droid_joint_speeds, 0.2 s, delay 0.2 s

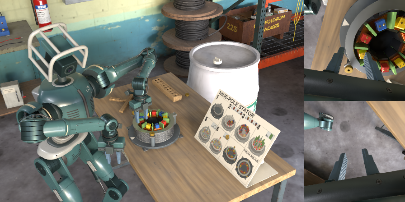R joints 125 31 -120 115 -66 68 136, 387 -107 148, 0 1 -100, 90 44 1, 34. L joints 113 65 -105 136 102 -87 -128, 310 223 144, 0 -1 -100, 32 95 -1, 44. Torso joints 383. Base. Camera 1156 -909 1130, -48 70 -53, 84 54 -5

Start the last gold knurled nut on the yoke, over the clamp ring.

[0.00, 0.00, 0.00, 0.00, 0.00, 0.00, 0.00, 0.69, -0.03, 0.74, 0.05, -0.23, -0.20, -0.31, 0.93, 0.60, 0.000, 0.000, 0.000, 0.00]
